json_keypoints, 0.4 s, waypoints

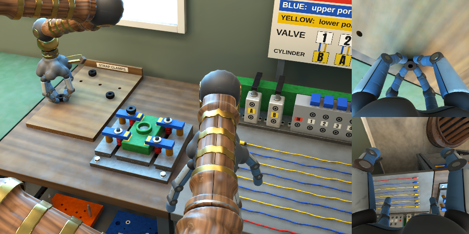R 621 -161 223, 0 0 -100, 0 100 0, 195, tips 0 -110 179, 109 0 179, 0 109 179, -109 0 179. L 340 669 37, 0 -1 -100, 62 -79 0, 28, tips 0 24 178, 24 0 178, -1 -23 178, -24 1 178. Base. Camera 328 -757 952, 25 75 -61, 94 -34 -3
{"right": {"points": [620.8, -160.9, 342.8, 620.5, -268.8, 222.9, 620.5, -53.4, 222.7], "thumb": [0.0, -109.6, 178.9], "index": [109.4, 0.0, 179.0], "middle": [0.0, 109.4, 179.0], "ring": [-109.4, 0.0, 179.0]}, "left": {"points": [340.1, 669.5, 157.0, 355.1, 649.9, 37.1, 325.3, 687.9, 36.9], "thumb": [0.0, 24.4, 177.8], "index": [23.8, -0.4, 178.4], "middle": [-0.7, -23.5, 178.5], "ring": [-23.9, 0.7, 178.4]}, "base": [0.0, 0.0, 0.000]}

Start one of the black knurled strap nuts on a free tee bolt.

{"right": {"points": [620.5, -161.2, 342.9, 620.4, -269.0, 222.9, 620.4, -53.6, 222.8]}, "left": {"points": [353.3, 653.1, 199.0, 363.6, 640.8, 79.0, 343.0, 667.0, 79.1], "thumb": [0.0, 11.1, 170.6], "index": [1.7, 0.4, 166.3], "middle": [0.2, -2.5, 166.5], "ring": [-2.8, -0.3, 166.3]}, "base": [-0.1, 0.2, -0.001]}
